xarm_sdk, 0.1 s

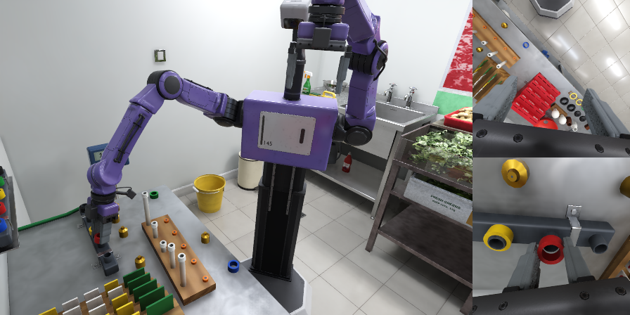R 565 -496 73, 23 -8 -97, 34 94 0, 35. L 460 74 581, 0 0 -100, 0 100 0, 94. Base. Camera 1106 76 704, -87 -23 -44, -28 96 4
right.set_servo_cartesian([565.5, -495.9, 73.3, 179.9, 14.1, 159.8])
right.set_gripper_position(317)
left.set_servo_cartesian([459.6, 73.6, 581.2, 180.0, 0.0, 180.0])
left.set_gripper_position(850)
base.move(0.0, 0.0, 0.0)

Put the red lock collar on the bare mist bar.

right.set_servo_cartesian([569.1, -497.5, 71.2, 179.9, 8.8, 159.8])
right.set_gripper_position(282)
left.set_servo_cartesian([459.5, 73.7, 581.2, 180.0, 0.0, 180.0])
